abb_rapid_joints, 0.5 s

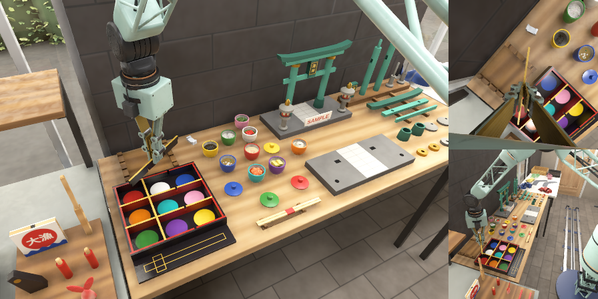R joints 76 56 81 0 42 68, 247 -894 884, 0 -1 -100, -59 81 -1, 4. Torso joints 188. Base. Camera 349 -229 1468, -33 -68 -66, -90 43 1
MoveAbsJ [76.3,56.3,81.3,-0.2,41.6,67.9], vmax, fine, tool0;
g_MoveTo 3.6;
Set_torso [187.6];
Set_base [0.0,0.0,0.0];

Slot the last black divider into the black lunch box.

MoveAbsJ [76.2,53.2,89.5,0.1,37.3,45.9], vmax, fine, tool0;
g_MoveTo 0.0;
